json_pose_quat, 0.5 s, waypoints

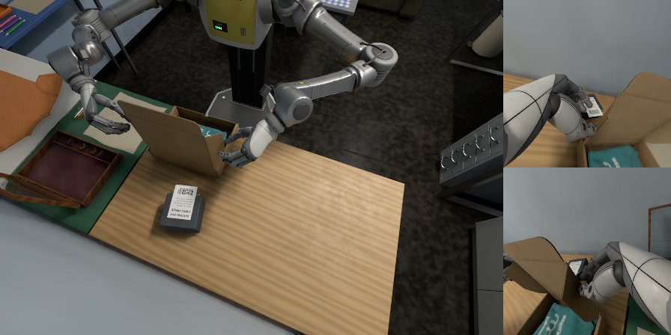R 720 -108 222, -14 81 -57, 99 17 0, 10, tips 16 38 134, 25 64 136, 6 64 136, -11 64 132. L 697 219 220, 13 -81 -57, -99 -16 -1, 32, tips 15 -27 134, 25 -75 135, 7 -75 135, -12 -76 131. Base. Camera 996 400 812, -40 -13 -90, -34 94 1
{"right": {"position": [0.720, -0.108, 0.222], "rotation": [0.353, -0.572, -0.678, -0.299], "gripper": 0.010, "thumb": [0.016, 0.038, 0.134], "index": [0.025, 0.064, 0.136], "middle": [0.006, 0.064, 0.136], "ring": [-0.011, 0.064, 0.132]}, "left": {"position": [0.697, 0.219, 0.220], "rotation": [0.297, 0.673, -0.578, 0.353], "gripper": 0.032, "thumb": [0.015, -0.027, 0.134], "index": [0.025, -0.075, 0.135], "middle": [0.007, -0.075, 0.135], "ring": [-0.012, -0.076, 0.131]}, "base": [0.000, 0.000, 0.000]}

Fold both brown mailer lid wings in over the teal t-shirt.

{"right": {"thumb": [0.016, 0.037, 0.134], "middle": [0.006, 0.063, 0.135]}, "left": {"position": [0.706, 0.205, 0.220], "rotation": [0.317, 0.631, -0.624, 0.334], "index": [0.025, -0.074, 0.135], "middle": [0.006, -0.075, 0.135], "ring": [-0.012, -0.075, 0.131]}}
